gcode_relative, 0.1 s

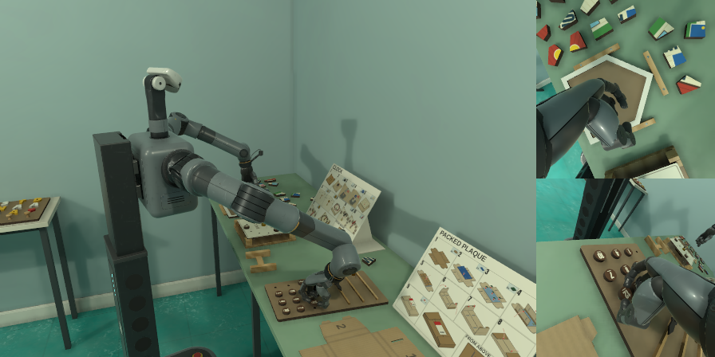R 375 -476 21, 1 -1 -100, -27 96 -1, 10, tips 17 28 107, 26 64 108, 6 44 71, -13 40 63. L 601 355 107, 8 -70 -71, -8 -71 70, 14, tips 17 -25 107, 26 -68 109, 6 -44 74, -13 -40 67. Base. Camera -291 -1381 830, 46 83 -32, 87 -49 -2

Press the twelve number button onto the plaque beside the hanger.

T1 G91 G1 X1.5 Y3.9 Z15.9 A0.0 B0.0 C0.0 S0.0
T2 G91 G1 X0.0 Y0.0 Z0.0 A0.0 B0.0 C0.0 S14.1
